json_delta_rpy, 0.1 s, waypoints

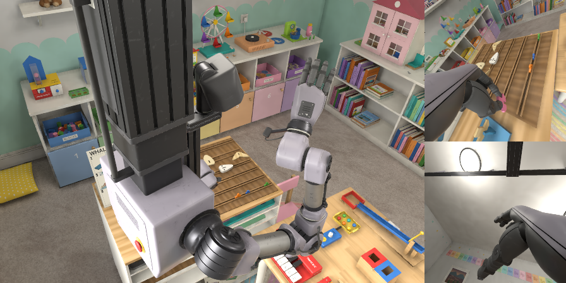R 461 -76 909, 87 49 4, -2 -3 100, 96, tips 15 -12 123, 26 105 124, 5 106 125, -16 106 122, -40 102 103. L 440 333 137, -5 -7 -100, -76 -64 8, 1, tips 15 -35 124, 21 -56 126, 5 -45 62, -12 -43 56, -28 -40 51. Base. Camera -275 -576 1388, 48 60 -64, 79 -61 2

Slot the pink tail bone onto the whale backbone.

{"right": {"position": {"x": -0.1, "y": 0.0, "z": -0.1}, "rotation": {"roll": 0.1, "pitch": 0.7, "yaw": 0.1}, "thumb": {"thumb_x": 0.0, "thumb_y": 0.1, "thumb_z": 0.0}, "index": {"index_x": 0.0, "index_y": -0.1, "index_z": 0.0}, "ring": {"ring_x": 0.0, "ring_y": -0.1, "ring_z": 0.0}}, "left": {"position": {"x": -67.6, "y": 27.1, "z": 20.0}, "rotation": {"roll": 1.2, "pitch": -1.1, "yaw": 12.6}, "grip": 0.00, "thumb": {"thumb_x": 2.1, "thumb_y": -11.0, "thumb_z": -3.1}, "index": {"index_x": -1.0, "index_y": 11.4, "index_z": -4.4}, "middle": {"middle_x": 0.0, "middle_y": 0.4, "middle_z": 0.8}, "ring": {"ring_x": 0.1, "ring_y": 0.0, "ring_z": -0.1}, "little": {"little_x": 0.4, "little_y": 0.8, "little_z": 0.6}}, "base": {"forward": 0.0, "left": 0.1, "turn_left": 0.0}}
